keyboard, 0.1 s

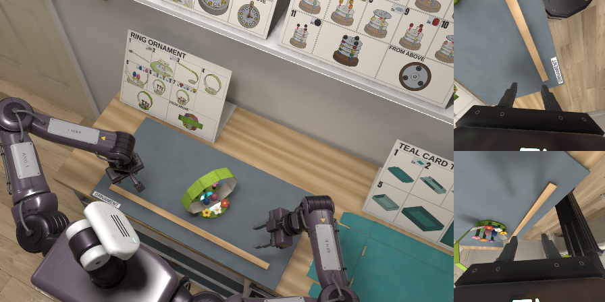R 82 1465 508, -69 73 -1, 3 0 -100, 50. L -346 1472 724, -13 97 22, -85 0 -53, 50. Base. Camera 2398, -1 87 48, 100 1 0

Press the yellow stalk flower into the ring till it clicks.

R> d10 s9 j1
